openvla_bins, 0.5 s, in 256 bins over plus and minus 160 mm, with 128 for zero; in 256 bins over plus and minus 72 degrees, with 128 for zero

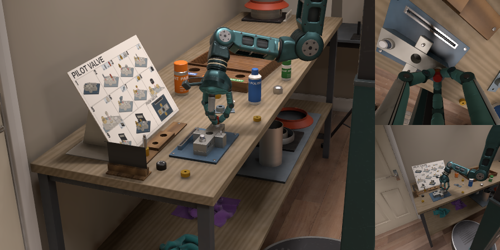R 89 -20 1810, 3 91 41, 33 -40 86, 12, tips 0 -15 151, 13 8 151, -11 7 152. Base. Camera 1636, -3 -91 -40

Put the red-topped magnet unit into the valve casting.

127 123 126 128 128 128 0 128 115 137 145 138 143 111 138 144 128 128 128
